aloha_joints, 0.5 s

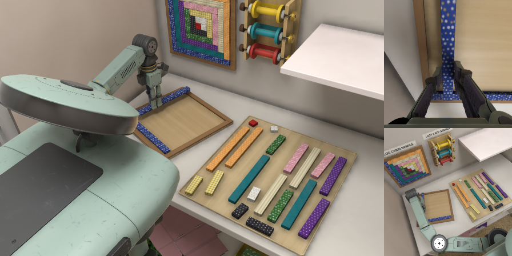R joints -71 104 81 69 79 103 16, 722 348 65, 0 -1 -100, -28 -96 1, 24. Torso joints 495. Base. Camera -198 -526 939, 62 47 -63, 56 -82 -6
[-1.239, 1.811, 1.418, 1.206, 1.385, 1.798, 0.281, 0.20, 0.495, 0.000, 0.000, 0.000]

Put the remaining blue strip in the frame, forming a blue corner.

[-1.203, 1.798, 1.447, 1.075, 1.424, 1.787, 0.410, 0.12, 0.495, 0.000, 0.000, 0.000]
